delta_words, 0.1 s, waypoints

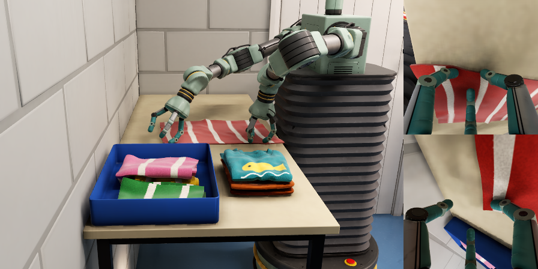R -140 461 1392, -51 77 -38, 82 30 -49, 78, tips 0 -46 147, 41 26 146, -40 23 146. L 202 483 1434, -15 98 16, -67 1 -74, 45, tips 0 29 147, 28 -19 147, -25 -15 146. Base. Camera 506, 0 31 95, 100 -1 0

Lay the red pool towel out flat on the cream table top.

R left 6 down 4 near 1 cw 1 open 3t500500500i505498501m500500500 L left 7 down 2 near 2 tipaway 0 close 1t500500500i500504500m500500500 B500499500
